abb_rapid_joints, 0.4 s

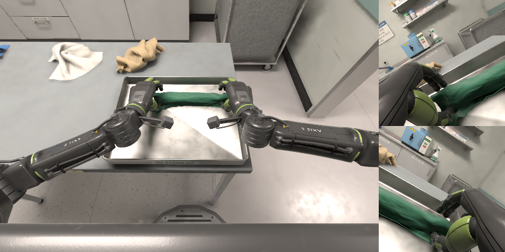R joints 53 47 -85 123 -15 -68 97, 501 -116 849, 54 16 -83, 84 -1 54, 39, tips 17 25 124, 24 79 126, 6 79 125, -10 41 62, -22 39 56. L joints 32 42 -61 122 -15 -63 79, 501 106 849, 53 -18 -83, -84 0 -54, 39, tips 17 -24 123, 24 -77 125, 6 -79 125, -10 -41 62, -21 -39 58. Torso joints 373. Base. Head 0 58. Camera 89 0 1327, 53 0 -85, 0 -100 0
T_ROB_R: MoveAbsJ [52.6,47.3,-85.5,122.6,-14.9,-67.9,96.8], vmax, fine, tool0;
T_ROB_R: g_MoveTo 38.7;
T_ROB_R: Set_thumb [16.6,25.1,123.5];
T_ROB_R: Set_index [24.3,78.7,125.8];
T_ROB_R: Set_middle [6.2,78.9,125.5];
T_ROB_R: Set_ring [-9.8,40.7,62.3];
T_ROB_R: Set_little [-21.8,39.3,56.3];
T_ROB_L: MoveAbsJ [31.8,41.8,-60.8,122.2,-14.9,-62.6,79.2], vmax, fine, tool0;
T_ROB_L: g_MoveTo 39.3;
T_ROB_L: Set_thumb [16.6,-23.9,123.0];
T_ROB_L: Set_index [24.2,-77.5,125.2];
T_ROB_L: Set_middle [5.9,-78.8,124.9];
T_ROB_L: Set_ring [-9.7,-40.6,62.2];
T_ROB_L: Set_little [-21.3,-39.5,58.2];
Set_torso [372.6];
Set_base [0.0,0.0,0.0];
Set_head [0.0,58.0];

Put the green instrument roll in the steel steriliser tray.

T_ROB_R: MoveAbsJ [58.5,47.2,-83.2,121.6,6.3,-67.6,89.9], vmax, fine, tool0;
T_ROB_R: g_MoveTo 61.6;
T_ROB_R: Set_thumb [14.5,2.5,122.9];
T_ROB_R: Set_index [23.2,79.6,125.2];
T_ROB_R: Set_middle [6.3,79.5,125.6];
T_ROB_R: Set_ring [-9.8,40.9,65.2];
T_ROB_R: Set_little [-21.3,39.5,58.5];
T_ROB_L: MoveAbsJ [39.1,41.8,-60.0,120.9,5.6,-68.0,72.6], vmax, fine, tool0;
T_ROB_L: g_MoveTo 61.8;
T_ROB_L: Set_thumb [15.2,-2.2,123.5];
T_ROB_L: Set_index [23.9,-79.3,125.5];
T_ROB_L: Set_middle [5.9,-79.7,125.0];
T_ROB_L: Set_ring [-9.7,-40.6,65.6];
T_ROB_L: Set_little [-21.0,-39.5,58.6];
Set_base [-0.1,-0.1,0.0];
